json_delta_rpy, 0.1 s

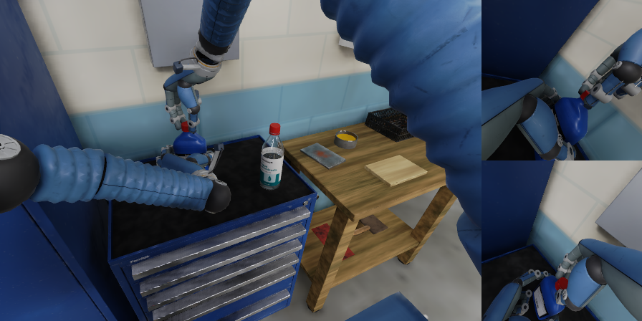R 858 -159 1187, -1 2 -100, 93 37 0, 29, tips 22 46 197, 41 99 199, 12 104 200, -19 68 91. L 858 -162 1067, 84 -45 -30, -48 -88 0, 108, tips 26 -8 198, 42 -142 200, 10 -141 200, -19 -69 90. Camera 105 -37 1564, 75 -32 -58, -39 -92 0

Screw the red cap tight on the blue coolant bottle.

{"right": {"position": {"x": -0.1, "y": -0.2, "z": 0.1}, "rotation": {"roll": -0.1, "pitch": 0.0, "yaw": -5.0}, "grip": 0.09, "middle": {"middle_x": -0.2, "middle_y": -1.2, "middle_z": -0.6}, "ring": {"ring_x": 0.0, "ring_y": 1.0, "ring_z": -0.3}}, "left": {"position": {"x": 0.0, "y": 0.3, "z": 0.0}, "grip": 0.61}}
